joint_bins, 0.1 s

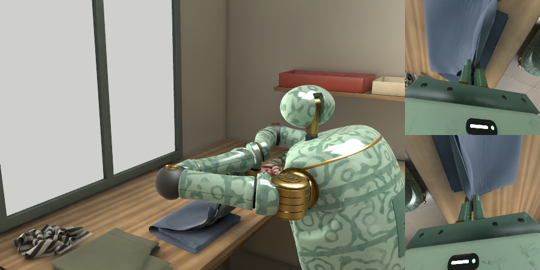R joints 112 23 -88 132 111 -122 58, 470 -54 73, 39 1 -92, 92 1 39, 6. L joints 115 25 -90 133 111 -118 57, 469 65 76, 38 0 -93, -93 -1 -38, 8. Torso joints 104. Base. Camera -233 1222 685, 54 -81 -25, -83 -55 -1

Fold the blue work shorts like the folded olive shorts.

124 124 120 135 122 122 143 12 125 124 121 137 121 123 144 12 128 128 128 128
